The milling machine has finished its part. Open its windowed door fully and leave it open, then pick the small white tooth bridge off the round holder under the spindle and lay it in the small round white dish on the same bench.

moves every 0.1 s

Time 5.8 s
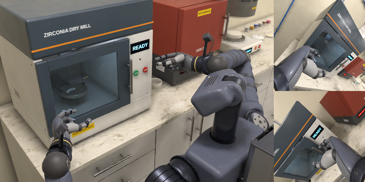C530 R522610505401514496498515599031t515515624i516578625m506544574r490540566l479539560e613625541 L453634451559514580578516440031t515486624i516423625m506456574r490460566l478461560e459707362

R506503508501501494500t500510500i500488500 L518475535494517502500t500490500
R505503507501500495500t500509500i500495500 L517478529494513501500t500492500
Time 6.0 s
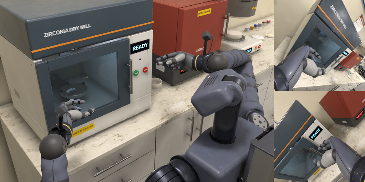C530 R523611507402518497499514599021t515521624i516571625m506544574r490540566l479539560e615626541 L457629458568519571570514430022t515480624i516429625m506456574r490460566l478461560e452694362

R504502505501500496500t500502500i500496500 L514484520495508500500t500498500
R503501504501501496500t500503500i499498500 L512488514496505499500t500498500i499501500e495460488
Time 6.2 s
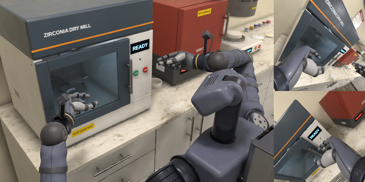C530 R524611508402521497500513599019t515523624i516570625m506544574r490540566l479539560e616626541 L460626462572521567566511426020t515478624i516429625m506456574r490460566l478461560e449683360

R502501503i500497499 L511490512497504499500t500497499i500505499r500500499l500500499e498460489
R502501503500500497500t501509498i501490498m500500498r500500498l500500498 L510490512497504499500t500500499i499500500e496471497
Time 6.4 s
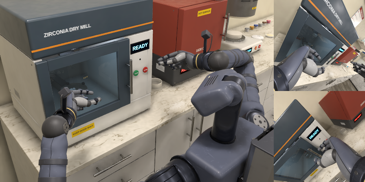C530 R524612508403523498501513599016t515524624i516568625m506544574r490540566l479539560e617626541 L463624464574523564564509423017t515476624i515431625m506456574r490460566l478461560e449674357

R503502504500500496500t500503499i500497499m501500500r500500499l500500499 L511489513496503499500t501492499i501507499m500500499r500499499e490485515
R504502506501501496500t501509498i501492498m500500498r500500498l500500498 L517488516493502499500t500501500i500499500m500500501r500499500e483495535
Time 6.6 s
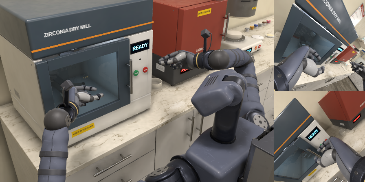C530 R525612509404527498501513599010t516529623i516564624m507543573r490540565l479539559e617626541 L466622467575524561562505422014t516473623i516433625m506456574r490460565l478461559e447671360

R504503507501501496500t499496501i499505501m500500501r500500501l500500501 L524487518491501498500t500493499i501507499m500500499r500500499l501500499e480497549
R505503508501500495500 L527485519490499498500t499503501i499496501m500500501r500500501l501500500e481493557
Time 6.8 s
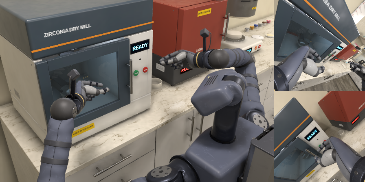C530 R526613511405530499502512599010t516529624i516564624m506543573r490540565l478539559e619626541 L471619471576528559562498421012t515472623i516435624m506456574r490460565l479461559e442670371

R507504510501500493500 L532484521488496499500i499497501e485479556
R508504511502501492500m500500501 L537484524486492499500l500500501
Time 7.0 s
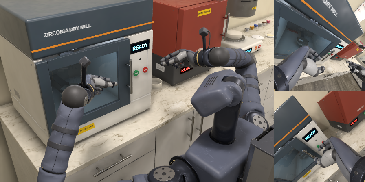C530 R527614513406534499503511599015t515526624i515567625m506544574r490540566l478539559e620628541 L476616475575531558563492423015t515474624i515432625m506456574r490460566l479461559e439666384

R508505511502502492500 L537487525486489499500
R508505511502501492500 L534491525487487500500t500501500
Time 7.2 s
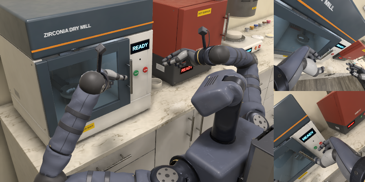C530 R529616516409541501505509599016t515525624i515568625m506543574r490540566l478539560e622628541 L486613482569539561571482432017t515476624i515431626m506456575r490460566l479461560e438656395

R507505511502501492500 L528494526489486502500
R506505511501501493500 L523497526490485503500e512456533
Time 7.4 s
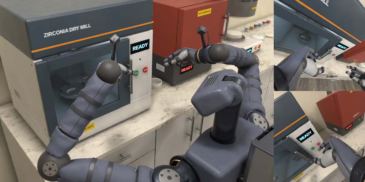C530 R531617518411545502506507600016t515525624i515568625m506543574r490540566l478539560e623628541 L491613486563544564577479439017t515476624i515431626m506456575r490460566l479461560e440647404

R506504509501501494500 L518501524492484505500
R505503507501501494500 L514503522493484506500
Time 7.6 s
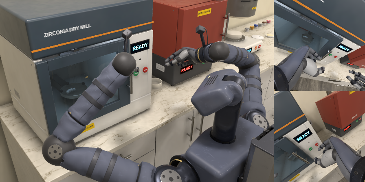C530 R532618521414550503507506600016t515525624i515568625m506543574r490540566l478539560e624629541 L495613493550552569586478454017t515476624i515431626m506456575r490460566l479461560e443638411

R504502507501501495500 L509505521493484507500
R503503507501501496500 L505506520494485508500e519470519
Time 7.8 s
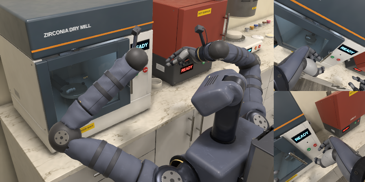C530 R533618522415553504508505600016t515525624i515568625m506543574r490540566l478539560e625629541 L496614497542557571591480463017t515476624i515431626m506456575r490460566l479461560e447631417

R503503506501501496500 L502507520495485509500e520467509
R503502504501500497500 L500508519495485510500e522465505
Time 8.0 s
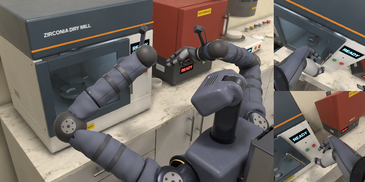C530 R534619524417556505509504600016t515525624i515568625m506543574r490540566l478539560e625629541 L496617503526564573596487477017t515476624i515431626m506456575r490460566l479461560e451624419

R503501503501500498500 L499511520495485510500e523468508
R502501503501500498500 L498514523495486509500e524473513
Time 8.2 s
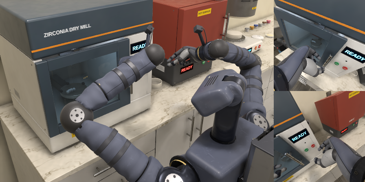C530 R535620524418557505509503600016t515525624i515568625m506543574r490540566l478539560e626630541 L495620507513568572599493488017t515476624i515431626m506456575r490460566l479461560e456617421

L498519526496489507500e521481515
L497523526498492506500e515493518
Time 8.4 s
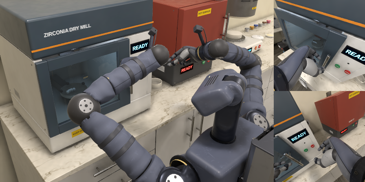C530 R535620525418558505509503600016t515525624i515568625m506543574r490540566l478539560e626630541 L494624513504570571600498496017t515476624i515431626m506456575r490460566l479461560e461612424

L498521522499496503500e508502518
L500518518t500496500i500504500
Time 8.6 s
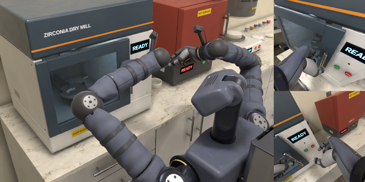C530 R535620525418558505509503600016t515525624i515568625m506543574r490540566l478539560e626630541 L494629518501571570600500498017t515476624i515431626m506456575r490460566l479461560e463612428

L500514514i500504499
L500511511t501490498i501510498m500500498r500500498l500500498
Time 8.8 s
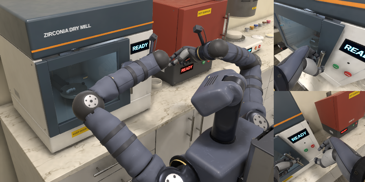C530 R534620525418558505509503600016t515525624i515568625m506543574r490540566l478539560e626630541 L494632521501571570600500498012t515473624i515434625m506456574r490460566l479461560e463614431

L501507506t500499500i500502500m500500499r499500500l500501500
Lt501493498i501507498m500500499r500500499l500500499
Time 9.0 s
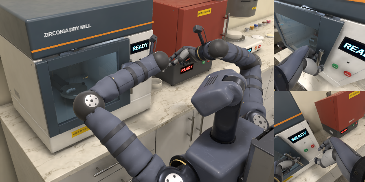C530 R535620525418558505509503600016t515525624i515568625m506543574r490540566l478539560e626630541 L494633522501571571600500498008t515470624i516437625m506456573r490460565l479461559e464615432

Lt499502501i499498501m500500501r500500501l500500501
Lt500496499i500504499m500501500r500500499l500499500
Lt499502501i499497501m500500501r500500501l500500501
Lt500497501i500502501
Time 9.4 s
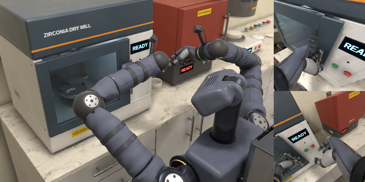C530 R534620524418558505509503600016t515525624i515568625m506543574r490540566l478539560e626630541 L494633522501571571600500498004t515468623i516439624m506457574r490460565l478461559e464615432

hold
Lt500496500i500504500
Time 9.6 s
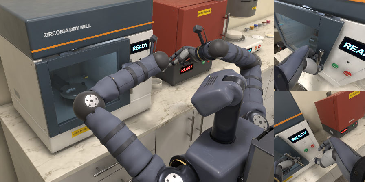C530 R535620525418558505509503600016t515525624i515568625m506543574r490540566l478539560e626630541 L494633522501571571600500498004t515467625i515439626m506456574r490460566l478461560e464615432

hold
Lt501490497i502511497m500500498r500500498l501500498
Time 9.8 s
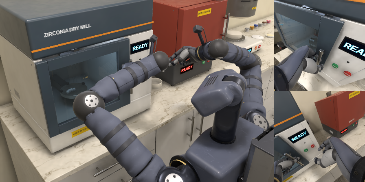C530 R535620525418558505509503600016t515525624i515568625m506543574r490540566l478539560e626630541 L494633522501571571600500498002t515465624i516441625m506456574r490460566l478461560e464615432

Lt500498499i500502499m499500500r500500499l501500500
Lt501492497i501508497m500500499r500500498l501500499
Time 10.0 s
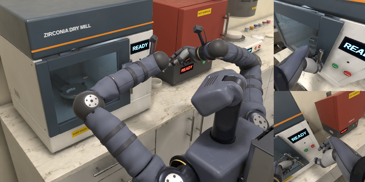C530 R535620525418558505509503600016t515525624i515568625m506543574r490540566l478539560e626630541 L494633522501571571600500498000t516460623i517446624m506456573r490460565l479461559e464615432

Lt499503502i499497502m500500501r500500501l500500501
Lt500499500i500501500
Lt500492497i501508497m500500497r500499498l500500498
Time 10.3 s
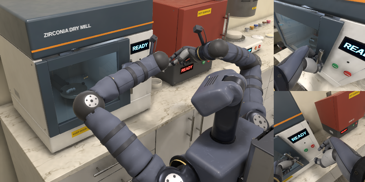C530 R535620525418558505509503600016t515525624i515568625m506543574r490540566l478539560e626630541 L494633522501571571600500498000t515459623i517447624m506456573r490460565l479461559e464615432

R500500500 Lt500502501i500498501m500500501r500500501l500500501
Lm500500501r500500501l500500501
Ll500500501
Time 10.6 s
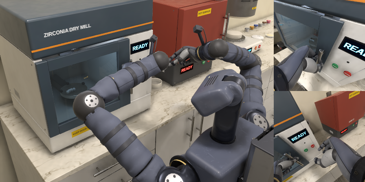C530 R535620525418558505509503600016t515525624i515568625m506543574r490540566l478539560e626630541 L494633522501571571600500498000t515462624i516444626m506457574r490460566l479461560e464615432

hold
hold
L503500493500502500500t500502500i499498500
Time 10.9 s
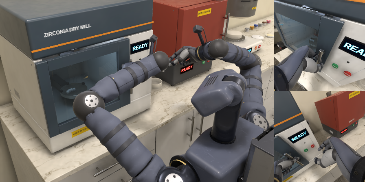C530 R534620525418558505509503600016t515525624i515568625m506543574r490540566l478539560e626630541 L494633522501571571600500498000t515463625i516443626m506456574r490460566l479461560e464615432

L507500486500505500500
L510499480500506500500
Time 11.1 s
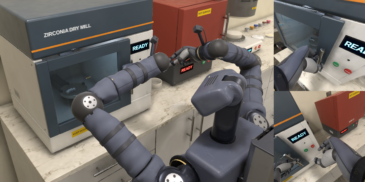C530 R535620525418558505509503600016t515525624i515568625m506543574r490540566l478539560e626630541 L496633519504571571600500495000t515464625i516441626m506456574r490460566l479461560e462615430

L512499476500507500500i500500499
L513499471500510500500e490500478
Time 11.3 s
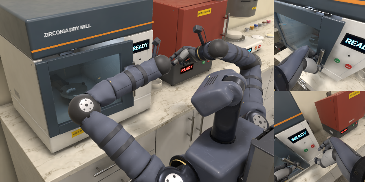C530 R534620525418558505509503600016t515525624i515568625m506543574r490540566l478539560e626630541 L498633515506571570600500491001t515465625i516441626m506456574r490460566l479461560e460615427

L514500466500512500500e487501473
L515500459500513500500
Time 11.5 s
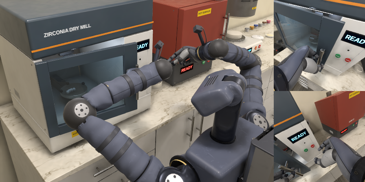C530 R535620525418557505509503600016t515525624i515568625m506543574r490540566l478539560e626630541 L502633506514570570598500480001t515465625i516442625m506456574r490460566l479461560e457615421

L514500454499515500500
L512500452499515500500
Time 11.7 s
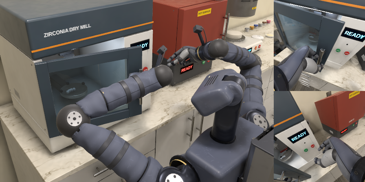C530 R535620525418557505509503600016t515525624i515568625m506543574r490540566l478539560e626630541 L505633496521571568595500470001t515465625i516442625m506456574r490460566l479461560e454617414

L509500452500515500500
L506500451499516500500
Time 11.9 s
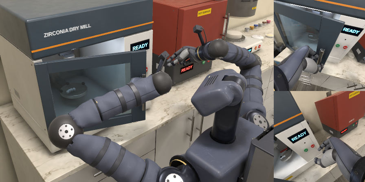C530 R534620525418557505509503600016t515525624i515568625m506543574r490540566l478539560e626630541 L507633488527570566592501462001t515465625i516442625m506456574r490460566l479461560e450620405

L504500450499516500500e486523451
L501499450499516499500e489527447
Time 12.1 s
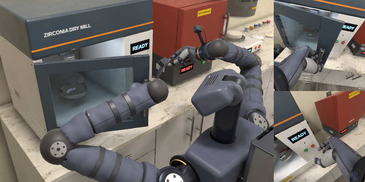C530 R534620525418557505509503600016t515525624i515568625m506543574r490540566l478539560e626630541 L509633474536571561586501449001t515465625i516442625m506456574r490460566l479461560e447625395

L498499450499516499500
L494500451499516500500
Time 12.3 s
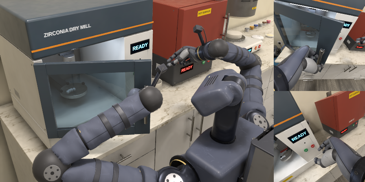C530 R535620525418557505508503600016t515525624i515568625m506543574r490540566l478539560e626630541 L509633463543570556579500439001t515465625i516442625m506456574r490460566l479461560e445632383

L491500451499515500500
L488499451500513500500
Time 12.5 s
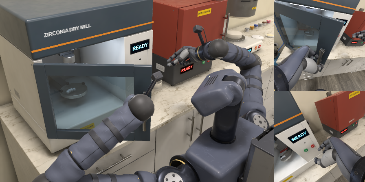C530 R534620525418558505509503600016t515525624i515568625m506543574r490540566l478539560e626630541 L507633452549571551572500430001t515465625i516442625m506456574r490460566l479461560e445642370

L486499451500509500500
L483499452499503500500
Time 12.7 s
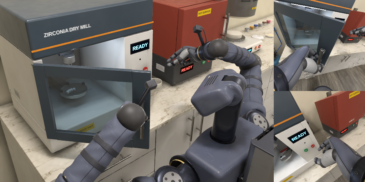C530 R534620525418558505508503600016t515525624i515568625m506543574r490540566l478539560e626630541 L504633441552571548567501426001t515465625i516442625m506456574r490460566l479461560e449651357

L480499453499498500500
L477499455499495500500
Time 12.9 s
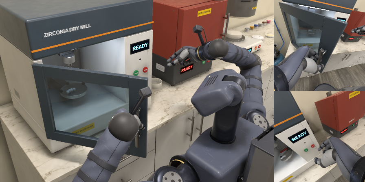C530 R534620524418558505508503600016t515525624i515568625m506543574r490540566l478539560e626630541 L500633431552571548568501427001t515465625i516442625m506456574r490460566l479461560e456658346

L475499456499493500500e531528465
L472500457500493500500e529526474
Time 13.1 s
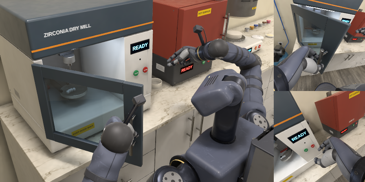C530 R535620525418557505508503600016t515525624i515568625m506543574r490540566l478539560e626630541 L494633421549571551572500430001t515465625i516442625m506456574r490460566l479461560e463664338

L469500459500492500500
L467500462499492500500
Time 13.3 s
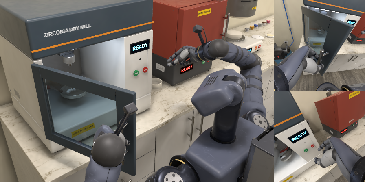C530 R535620524418557505509503600016t515525624i515568625m506543574r490540566l478539560e626630541 L489633414547570553575501433001t515465625i516442625m506456574r490460566l479461560e469670333

R499501500 L465500464499492500500
R492504498500500499500 L463500466499492500500e514510492
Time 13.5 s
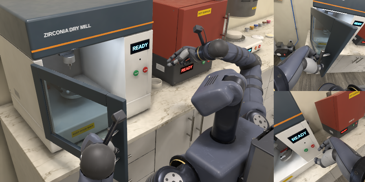C530 R534620524418557505509503600016t515525624i515568625m506543574r490540566l478539560e626630541 L482633406544571556579500438001t515465625i516442625m506456574r490460566l479461560e474673330

R483508495501499498500 L461500468499492500500
R474512493502498498500 L458500471500492500500e515503491
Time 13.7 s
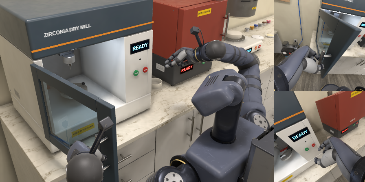C530 R532621524419558505508503600016t515525624i515568625m506543574r490540566l478539560e622629542 L474633398540571558582500443001t515465625i516442625m506456574r490460566l479461560e476675328

R468515492502497497500 L457500473500492500500e523494486
R462517490503496497500 L458499477499492500500t500498499e524488485
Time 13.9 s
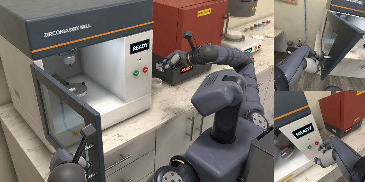C530 R524625522421561504506500600016t515525624i515568625m506543574r490540566l478539560e616628542 L462633390536570561586500449002t515466625i516442625m506456574r490460566l479461560e481675325

R458519489503496497500 L461500481499493500500e513489492
R455519489503497497500 L464500486500495501500
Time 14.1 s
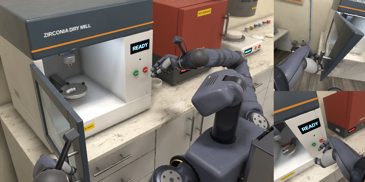C530 R517628520422562504503498600016t515525624i515568625m506543574r490540566l478539560e608627542 L455633387534571562588499452001t515465624i516442625m506456574r490460566l479461560e484672323

R453519489504497496500 L468500490
R453518490504497496500 L476500493
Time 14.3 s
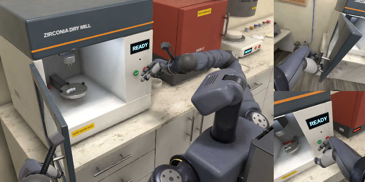C530 R504634517424565503500495600016t515525624i515568625m506543574r490540566l478539560e598626541 L446633384532571563589500455000t515464624i516442625m506456574r490460566l479461560e483671324

R454516491504497497500 L483500495500499500500
R454515492504497497500 L486500495
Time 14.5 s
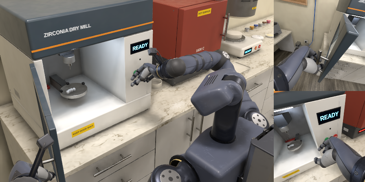C530 R494637515426567504498492600016t515525624i515568625m506543574r490540566l478539560e588626539 L442633382532571563589500455000t515464624i516442625m506456574r490460566l479461560e482670324

R453513493504497496500 L487500496t500506500i499495500
R451512495504497496500 L491500498t500510500i499491500
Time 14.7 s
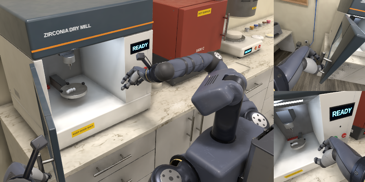C530 R483641513428569504495489599016t515525624i515568625m506543574r490540566l478539560e579626536 L439633381532571563589500455005t517468625i516441625m506456574r490460566l479461560e481669325

R450511498504497497500 L496500499t498508499
R450509504504496497500 L501500499500499500500
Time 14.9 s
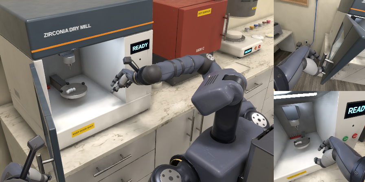C530 R475643513429571504493487599016t515525624i515568625m506543574r490540566l478539560e571626533 L438633381531571563590500456013t516474625i515436625m506456574r490460566l479461560e481669325

R451507510503495496500 L505500501500498500500
R453506517501494496500 L506499502t500499500
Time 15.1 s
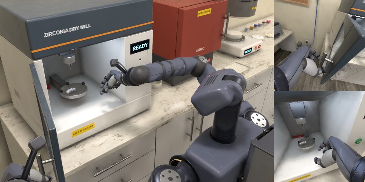C530 R461645514432574504488484598016t515525624i515568625m506543574r490540566l478539560e564628529 L439633381530571564590500457016t515476624i515433625m506456574r490460566l479461560e482670324

R455505522501493497500 L506499502500499500500t500498500
R458504525500492497500 L505500502500499500500
